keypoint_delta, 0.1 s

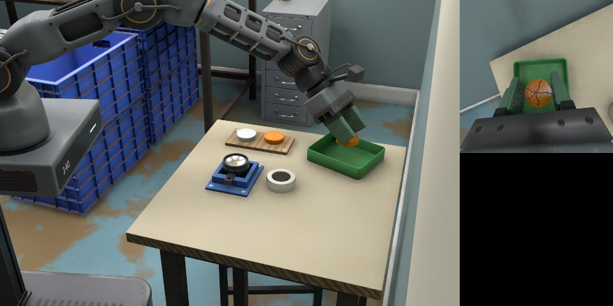R 238 550 993, 56 72 -41, -58 0 -81, 44. Base. Camera 623, -1 52 86, 100 2 0

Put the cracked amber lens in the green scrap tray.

R499520500497500495503500505 B500500500
